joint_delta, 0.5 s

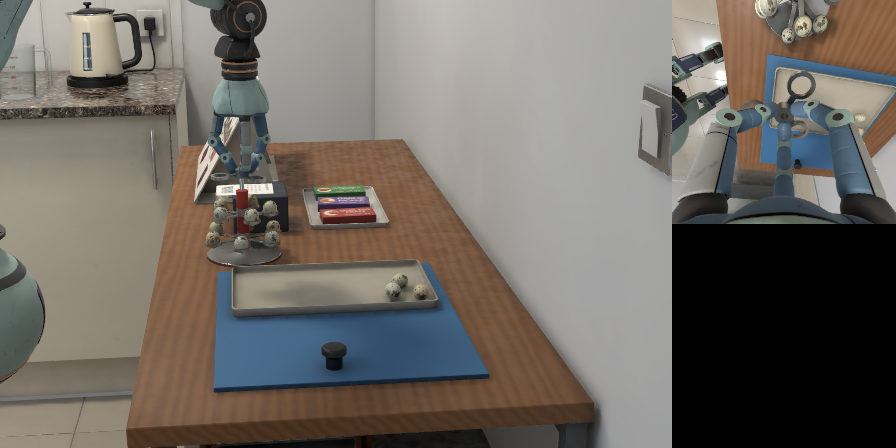R joints 5 17 109 2 48 44, 438 -40 208, -1 1 -100, 64 -77 -1, 18, tips 0 -16 146, 15 9 146, -15 9 146. Torso joints 290. Base. Camera -391 -1524 637, 54 79 -30, 82 -57 -1

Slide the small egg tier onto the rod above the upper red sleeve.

R367568368477556573485t500510495i487492493m514491493 B500500500
